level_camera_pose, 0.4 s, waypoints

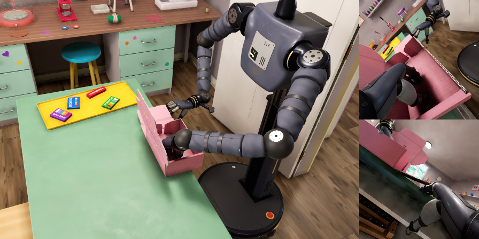R 30 1049 1234, -61 65 -46, -53 -76 -37, 96, tips 15 -12 123, 21 106 124, 4 106 125, -12 107 122, -28 104 102. L 54 985 934, 0 100 -1, 33 0 -94, 35, tips 15 -22 124, 21 -72 125, 4 -72 125, -13 -73 121, -27 -74 109. Base. Camera 1853, 5 64 76, 100 -7 0
R507762559439565454447424463096t500500500i500500500m500500500r500500500l500500500 L513746484500600499533500406035t500500500i500500500m500500500r500500500l500500500 B500500500

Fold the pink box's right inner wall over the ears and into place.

R507748556451572451441431458096t499500500i500501500m500501500 L514749483501600498533498406039t500499500i500493501m500501500
